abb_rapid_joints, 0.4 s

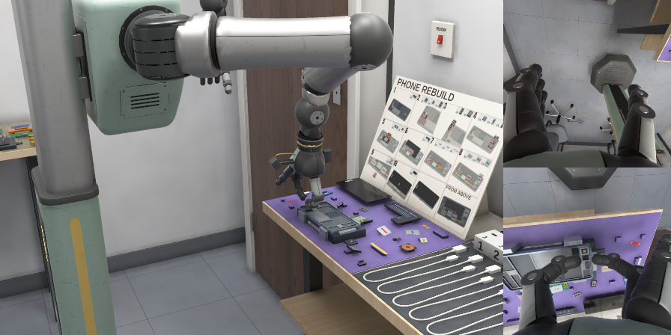R joints 92 32 -116 116 -59 -7 81, 419 -99 40, -2 14 -99, 0 99 14, 14, tips 0 -17 129, 23 101 131, 0 14 131, -23 101 131. L joints 147 68 -135 133 -84 20 -122, 379 349 255, 0 0 -100, 0 -100 0, 126, tips 0 76 145, 23 -74 147, 0 -74 147, -23 -74 147. Torso joints 711. Base. Camera -225 -1324 632, 36 87 -34, 92 -40 -4
T_ROB_R: MoveAbsJ [92.1,32.2,-115.7,116.1,-59.2,-7.0,80.7], vmax, fine, tool0;
T_ROB_R: g_MoveTo 14.0;
T_ROB_R: Set_thumb [0.0,-17.4,129.3];
T_ROB_R: Set_index [23.0,100.9,130.8];
T_ROB_R: Set_middle [0.0,14.4,130.6];
T_ROB_R: Set_ring [-23.0,100.9,130.8];
T_ROB_L: MoveAbsJ [146.7,67.8,-135.0,132.6,-84.2,19.8,-122.2], vmax, fine, tool0;
T_ROB_L: g_MoveTo 126.1;
T_ROB_L: Set_thumb [0.0,75.7,144.9];
T_ROB_L: Set_index [23.0,-74.0,146.6];
T_ROB_L: Set_middle [0.0,-74.0,146.6];
T_ROB_L: Set_ring [-23.0,-74.0,146.6];
Set_torso [710.9];
Set_base [0.0,0.0,0.0];

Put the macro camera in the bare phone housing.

T_ROB_R: MoveAbsJ [94.8,34.2,-118.7,115.7,-57.1,-5.1,63.7], vmax, fine, tool0;
T_ROB_R: g_MoveTo 14.1;
T_ROB_R: Set_thumb [0.0,-16.7,128.9];
T_ROB_R: Set_index [23.0,102.0,129.9];
T_ROB_R: Set_middle [0.0,14.3,130.8];
T_ROB_R: Set_ring [-23.0,103.0,128.7];
T_ROB_L: MoveAbsJ [146.6,67.8,-135.0,132.6,-84.1,19.8,-122.1], vmax, fine, tool0;
Set_base [0.0,0.1,0.0];
